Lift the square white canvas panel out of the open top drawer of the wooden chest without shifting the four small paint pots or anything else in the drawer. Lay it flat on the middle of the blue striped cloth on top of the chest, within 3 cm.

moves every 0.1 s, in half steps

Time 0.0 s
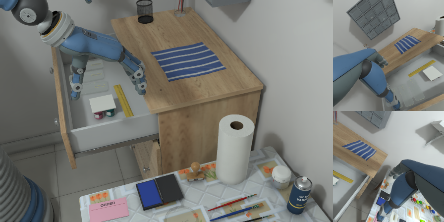C539 R450647457500600500595500530153t526483696i537667699m507668700r478668694e340509421 L390636598500600500405500470154t527517696i537333698m507332700r478331694e276511638

R496496502t500501500i500499500m500499500r500499500 L496498502
R494498511t500509502i500491501m500491500r500491500
R490504525t500511502i500488501m500488500r500488500
R479514555t500516501i500486501m500488500r500488500
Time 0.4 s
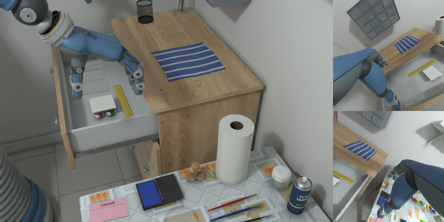C539 R449648459500600500595500530138t527492698i537656700m507658700r478658694e340509422 L390636598500600500405500470154t527517696i537333698m507332700r478331694e276511638

R470524586t500512500i500488500m500488500r500488500
R461530612t500509500i500496500m500490500r500490500
R458534626i500496500m500495500r500495500
R456536629t500501500i500499500m500501500r500497500
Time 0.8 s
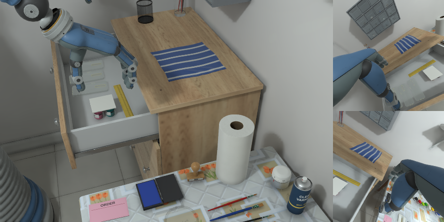C539 R444653478500600500595500530118t527504698i537647700m507648700r478648694e341507438 L390636599500600500405500470154t527517696i537333698m507332700r478331694e276511638

R455538630t500507500i500495500m500499500r500499500
R453540629t500499500i500501500m500499500
R455538630t500508500i500496500m500496500
R453540629t500497500i500501500m500498500
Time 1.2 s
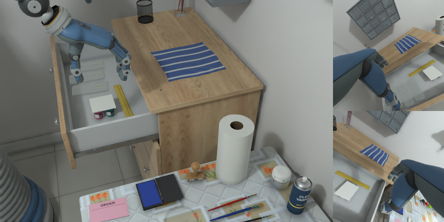C539 R436660499500600499596500530111t527508698i537644700m507646700r478647694e341508461 L390636599500600500405500470154t527517696i537333698m507332700r478331694e276511638

R456538629m500499500
R456544626
R458550626
R460562617
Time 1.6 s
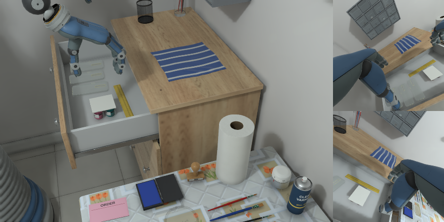C539 R429669521500600499595501530115t526504698i537646700m507646700r478647694e338512484 L390636599500600500405500470154t527517696i537333698m507332700r478331694e276511638

R464576609
R467592592
R473606576
R479608552
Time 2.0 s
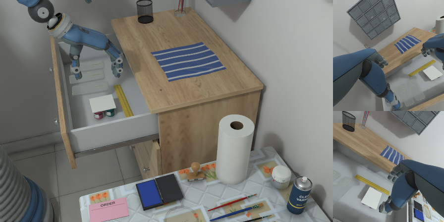C539 R424685538499600499595501530116t526504698i537646700m507646700r478647694e338524504 L390636599500600500405500470154t527517696i537333698m507332700r478331694e276511638

R485600534e544584553
R492580517e547568528
R496558505e544552509
R500534497e535534498
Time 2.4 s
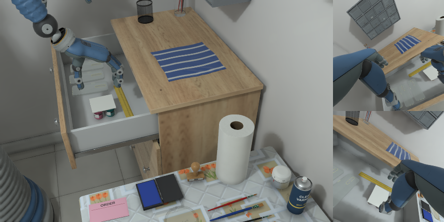C539 R423699542500600500595501530116t526504698i537646700m507646700r478647694e344535511 L390636599500600500405500470154t527517696i537333698m507332700r478331694e276511638

R501514496e526522493
R498504496e520512491
R500498497e517508491
Re516508493
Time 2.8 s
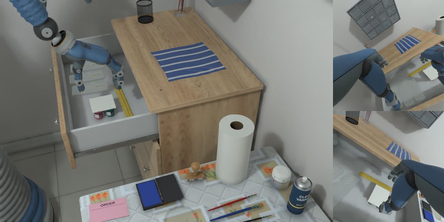C539 R422701541500600500595500530116t526504698i537646700m507646700r478647694e347537509 L390636599500600500405500470154t527517696i537333698m507332700r478331694e276511638

hold
hold
hold
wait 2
R497496495
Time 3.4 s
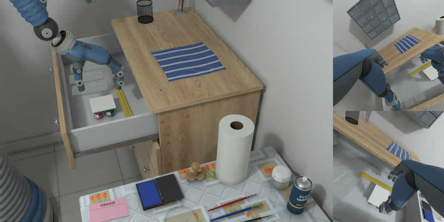C539 R423701541500600500595500530116t526504698i537646700m507646700r478647694e347536509 L390636599500600500405500470154t527517696i537333698m507332700r478331694e276511638

R497494495
hold
L498496496
hold
hold
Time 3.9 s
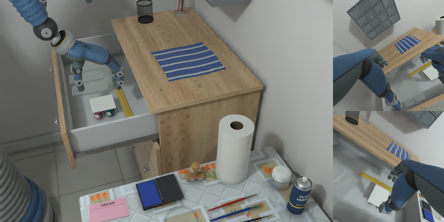C539 R422700541500600500595500530116t526504698i537646700m507646700r478647694e347536508 L390636599500600500405500470154t527517696i537333698m507332700r478331694e276511638

R500512497t500505500i500493500m500492500r500492500e520520498
R501528496t500510500i500489500m500488500r500488500e535532492
R501552496i500489500m500488500r500488500e554550484
R501568496t500509500i500496500m500495500r500495500e567562477
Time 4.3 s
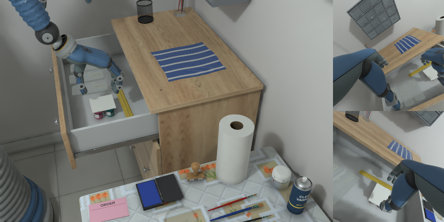C539 R423706541500600500595500530095t527513698i537635700m507634700r478635694e351539507 L390636599500600500405500470154t527517696i537333698m507332700r478331694e276511638

R501570496t500502500i500496500m500496500r500496500e570566474
R500566497501500498500t500502500i500496500e565564473
R498552496t500502500e554554474
R497540497e542548483
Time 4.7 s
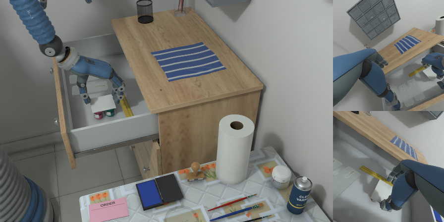C539 R423718541500600500595500530089t527516698i537631700m507631700r478632694e361548503 L390636599500600500405500470154t527517696i537333698m507332700r478331694e276511638

R497526497t500499500e529536490
R497518497t500504500i500497500m500498500e517528498
R500508497t500502500i500499500m499500500e510520500
Rt500505500i500497500m500498500e506514502
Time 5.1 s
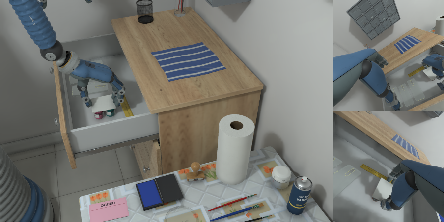C539 R423721541500600500595500530085t527519698i537629700m507630700r478632694e364552501 L390636599500600500405500470154t527517696i537333698m507332700r478331694e276511638

Rt500500499i500501500m500501500
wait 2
Rt500504500i500495500m500495500r500496500
Rt500513501i500488500m500488500r500488500
Ri500488500m500488500r500488500
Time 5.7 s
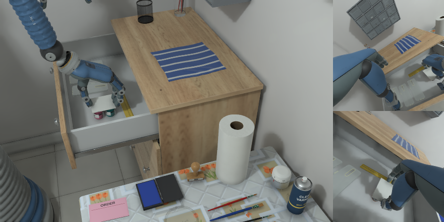C539 R423721541500600500595500530076t527523698i537625700m507626700r478627694e364552501 L390636599500600500405500470154t527517696i537333698m507332700r478331694e276511638

Rt499500500i500499500m500499500r500493500
Rt500504499i500501500m500499499
Rt500510498i500498499m500498498
Rt501514498i500494499m500496499
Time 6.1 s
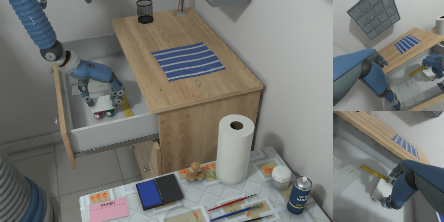C539 R423721541500600500595500530071t527526698i537621700m507626700r478620694e364552501 L390636599500600500405500470154t527517696i537333698m507332700r478331694e276511638

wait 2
R500494497
R500490497
R500480497
R498468499
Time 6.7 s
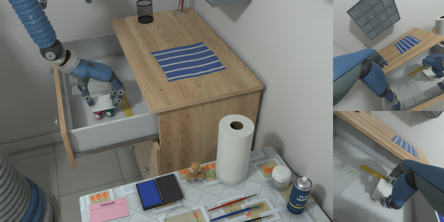C539 R423719541500600500595500530071t527527698i537621700m507626700r478620694e364551501 L390636599500600500405500470154t527517696i537333698m507332700r478331694e276511638

R497456497
R498448499
R500452497
R500460497
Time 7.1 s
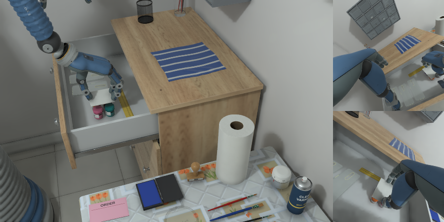C539 R423712541500600500595499530071t527527698i537621700m507626700r478620694e360545501 L390636599500600500405500470154t527517696i537333698m507332700r478331694e276511638

R498476496
hold
hold
hold
R498484499
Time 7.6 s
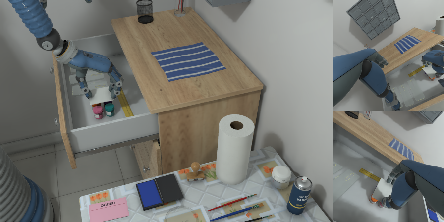C539 R423710541500600500595500530071t527527698i537621700m507626700r478620694e359543501 L390636599500600500405500470154t527517696i537333698m507332700r478331694e276511638

R498466499
R498434499
R500408497
R504384498
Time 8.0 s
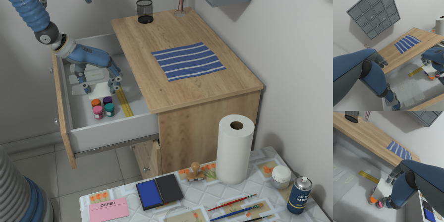C539 R423701541501600500595499530071t527527698i537621700m507626700r478620694e354536500 L390636599500600500405500470154t527517696i537333698m507332700r478331694e276511638

R513372500
R532372508
R553380514
R579400523500500500500
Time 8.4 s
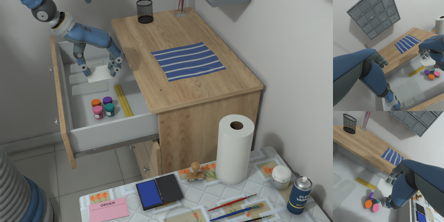C539 R427681542500600500595500530071t527527698i537621700m507626700r478620694e342524500 L389636599500600500405500470154t527517696i537333698m507332700r478331694e276511638

R601422527500500497500
R616450531499500494500
R622474534502500491500
R625488536503500490500
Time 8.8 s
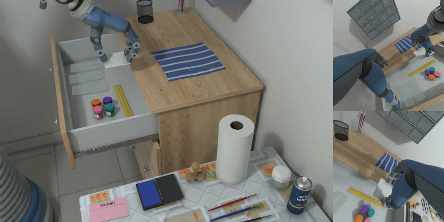C539 R446670548500600500595500530071t527527698i537621700m507626700r478620694e341528506 L390636599500600500405500470154t527517696i537333698m507332700r478331694e276511638

R625498536504502488500
R628500536504502488500
R626502534503502487500
R628502536503500487500
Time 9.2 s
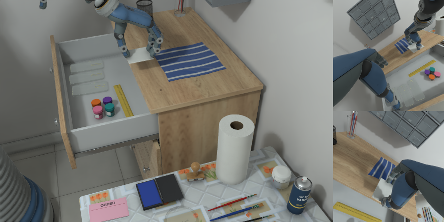C539 R468670554502600501595497530071t527527698i537621700m507626700r478620694e350542511 L390636599500600500405500470154t527517696i537333698m507332700r478331694e276510638

R626502537504500485500
R626506534
R623510532506502487500
R613518529506502487500
